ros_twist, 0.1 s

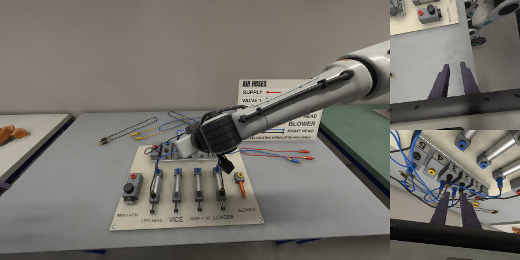R 467 28 146, 57 30 -76, -53 84 -6, 27. L 273 463 198, -2 -34 -94, -100 0 2, 27. Base. Head -1 44. Camera 152 -1 513, 72 -1 -69, -1 -100 0

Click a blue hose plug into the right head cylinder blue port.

right_twist: {linear: {x: 0.013, y: -0.202, z: 0.152}, angular: {x: -0.78, y: 0.38, z: 0.12}}
right_gripper: {position: 0.027}
left_twist: {linear: {x: 0.000, y: 0.000, z: 0.000}, angular: {x: 0.00, y: 0.00, z: 0.00}}
left_gripper: {position: 0.027}
cmd_vel: {linear: {x: 0.000, y: 0.000}, angular: {z: 0.00}}
head: {pan: 0.00, tilt: 0.00}
